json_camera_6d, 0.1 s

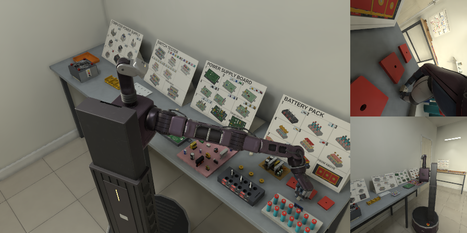R 552 356 1399, -23 89 39, 65 44 -62, 6, tips 13 25 105, 13 50 106, 6 37 62, -8 34 55, -18 33 50. Base. Camera 1210, -6 -77 -64
{"arm": {"position": [0.552, 0.356, 1.399], "rotation": [0.724, -0.113, 0.681, 0.650, 0.442, -0.618], "gripper": 0.006, "thumb": [0.013, 0.025, 0.105], "index": [0.013, 0.050, 0.106], "middle": [0.006, 0.037, 0.062], "ring": [-0.008, 0.034, 0.055], "little": [-0.018, 0.033, 0.050]}, "base": [0.000, 0.000, 0.000]}

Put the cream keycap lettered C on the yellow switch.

{"arm": {"position": [0.550, 0.337, 1.384], "rotation": [0.691, -0.133, 0.710, 0.689, 0.418, -0.592], "gripper": 0.000, "thumb": [0.013, 0.027, 0.104], "index": [0.014, 0.046, 0.105], "middle": [0.006, 0.037, 0.061], "ring": [-0.008, 0.034, 0.053], "little": [-0.018, 0.033, 0.049]}, "base": [0.000, 0.000, 0.000]}
